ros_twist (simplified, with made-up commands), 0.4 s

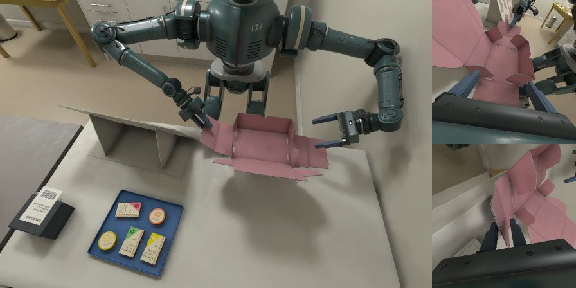R 377 -87 66, 32 70 -64, 1 67 74, 26. L 391 331 128, -1 -85 -52, -100 1 0, 100. Base. Camera 891 44 738, -54 -10 -83, -16 99 -1

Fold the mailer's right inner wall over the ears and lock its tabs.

right_twist: {linear: {x: -0.020, y: -0.015, z: 0.094}, angular: {x: -0.33, y: 0.08, z: 0.05}}
right_gripper: {position: 0.026}
left_twist: {linear: {x: 0.000, y: 0.000, z: 0.000}, angular: {x: 0.00, y: 0.00, z: 0.00}}
left_gripper: {position: 0.100}
cmd_vel: {linear: {x: 0.000, y: 0.000}, angular: {z: 0.000}}
